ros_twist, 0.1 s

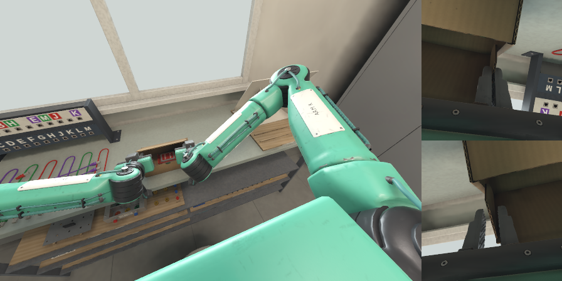R 552 -77 909, 88 -3 -48, 5 100 3, 18. L 562 117 905, 88 -2 -47, 0 100 -3, 2. Base. Head -20 45. Camera 132 -28 1355, 66 -24 -71, -34 -94 0

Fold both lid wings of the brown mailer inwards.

right_twist: {linear: {x: -0.101, y: -0.064, z: 0.056}, angular: {x: 0.53, y: 0.42, z: 0.13}}
right_gripper: {position: 0.023}
left_twist: {linear: {x: 0.000, y: 0.004, z: 0.001}, angular: {x: 0.00, y: 0.00, z: 0.00}}
left_gripper: {position: 0.003}
cmd_vel: {linear: {x: 0.000, y: 0.000}, angular: {z: 0.00}}
head: {pan: 0.00, tilt: 0.00}
